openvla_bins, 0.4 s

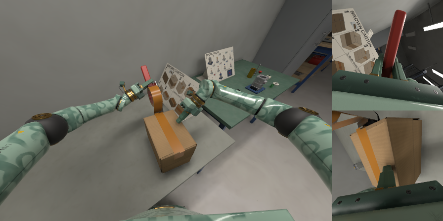R 66 52 568, -60 72 35, 69 24 68, 0. L -89 -164 635, 74 -60 29, 26 -14 -96, 22. Base. Head -3 46. Camera 656, 0 -70 -72

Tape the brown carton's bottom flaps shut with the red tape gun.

128 128 128 128 128 128 0 135 133 111 156 119 136 0 128 128 128 128 128
